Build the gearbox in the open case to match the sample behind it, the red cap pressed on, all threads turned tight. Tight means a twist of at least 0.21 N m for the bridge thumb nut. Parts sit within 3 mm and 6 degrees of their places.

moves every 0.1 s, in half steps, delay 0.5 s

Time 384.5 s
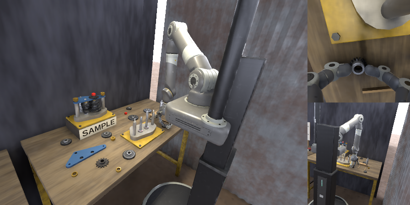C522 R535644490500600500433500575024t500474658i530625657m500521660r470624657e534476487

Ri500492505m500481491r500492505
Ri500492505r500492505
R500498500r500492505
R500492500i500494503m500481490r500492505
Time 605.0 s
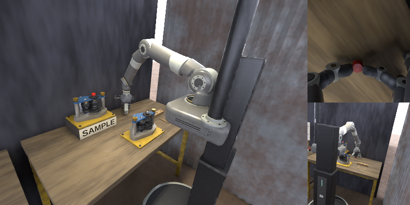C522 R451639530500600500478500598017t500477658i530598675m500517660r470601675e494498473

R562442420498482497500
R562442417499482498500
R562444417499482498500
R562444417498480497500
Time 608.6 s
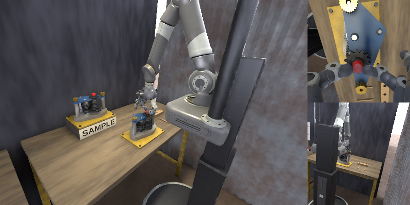C522 R498603466500600500433500574017t500477658i530595676m500517660r470603673e530445438

R500494500t500502499m500498499r500501499
Rt500499500m500501500r500500499
R500494500t500497499m500503499r500499501
Rt500496499m500504499
Rt500494500i500505497m500508500r500504498
Rt500494500i500516491m500509500r500511492
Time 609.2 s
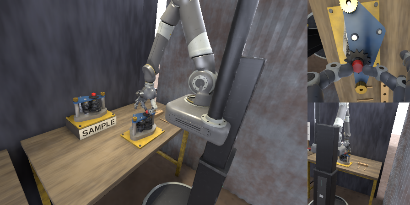C522 R498603466500600500433500574017t500477659i530595676m500517661r470604673e530444437

Rt500496500i500517491m500507500
R502494499t500498500i500516490r500510493
R503484500i500514490r500512491
R506468508i500512491r500510492
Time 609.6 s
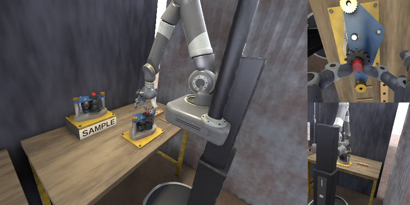C522 R498602466500600500433500574022t500474658i530595676m500520660r470604673e531444437

R513452517t500496500i500509493m500504500
R524436532t500491504m500513508
R534424544t500487513m500517516r500502498
R539420551t500486516i500501499
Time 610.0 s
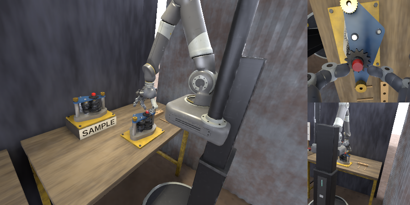C522 R499601466500600500433500575034t500470658i530613666m500527660r470616664e533443436

R541424550
R534438544r500502498
R527460535499500498500m500500501
R517486522
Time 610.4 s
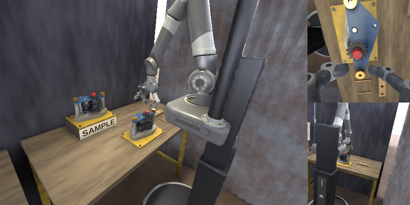C522 R503589471500600501433499574046t500465660i530624658m500535665r470624658e546439429

R510502513t500501499
hold
Rt500500499
hold
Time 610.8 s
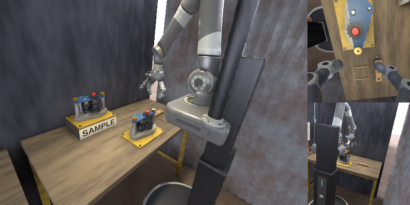C522 R511574481499600500433499574070t500453675i530624657m500545676r470622659e555437424

Rt500499500
hold
hold
hold
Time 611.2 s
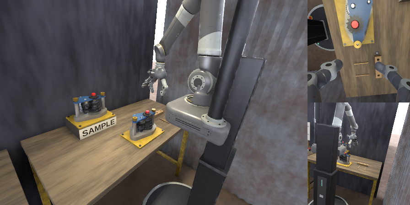C522 R512573484500600500433500574069t500453675i530624657m500546677r470622659e555437425

hold
hold
hold
hold
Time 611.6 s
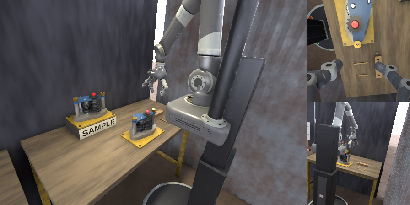C522 R512573483500600500433500574070t500453674i530624657m500546677r470622659e555437425

hold
hold
hold
hold
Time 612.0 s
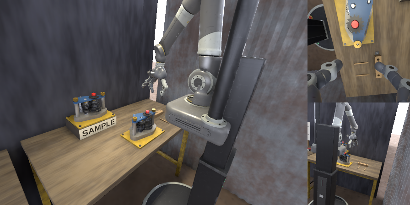C522 R512573483500600500433500574070t500453674i530624657m500546677r470622659e555437425

done
